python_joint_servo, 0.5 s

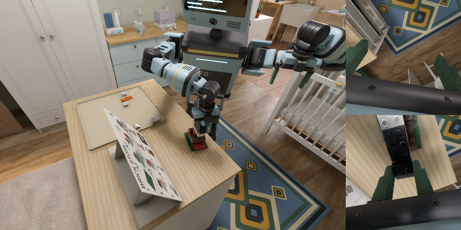R joints 126 6 -102 80 104 -82 42, 513 18 986, 1 -1 -100, -48 88 -1, 31. L joints 150 70 -86 120 -59 115 -123, 338 340 1185, 0 0 -100, 0 100 0, 110. Torso joints 431. Base. Camera 1100 17 1583, -72 -18 -67, -25 97 2
right.servo_j([2.206, 0.112, -1.785, 1.392, 1.809, -1.429, 0.741])
right.gripper.move(0.031)
left.servo_j([2.610, 1.224, -1.499, 2.092, -1.022, 2.007, -2.140])
left.gripper.move(0.110)
torso.move(0.431)
base.move(0.000, 0.000, 0.000)

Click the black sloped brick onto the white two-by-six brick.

right.servo_j([2.181, 0.116, -1.797, 1.407, 1.784, -1.407, 0.754])
right.gripper.move(0.000)
